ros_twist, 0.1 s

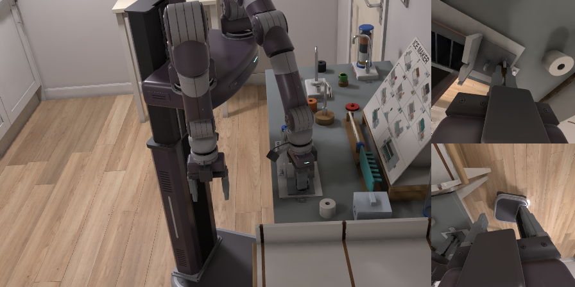R 174 -393 121, 0 0 -100, -94 -35 0, 74. L 365 -184 40, 0 1 -100, 58 -81 -1, 10. Base. Camera 694 -1331 993, -38 74 -55, 91 39 -11

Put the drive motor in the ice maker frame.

right_twist: {linear: {x: 0.000, y: 0.000, z: 0.000}, angular: {x: 0.00, y: 0.00, z: 0.00}}
right_gripper: {position: 0.074}
left_twist: {linear: {x: -0.006, y: 0.004, z: -0.020}, angular: {x: 0.00, y: 0.00, z: 0.00}}
left_gripper: {position: 0.000}
cmd_vel: {linear: {x: 0.000, y: 0.000}, angular: {z: 0.00}}
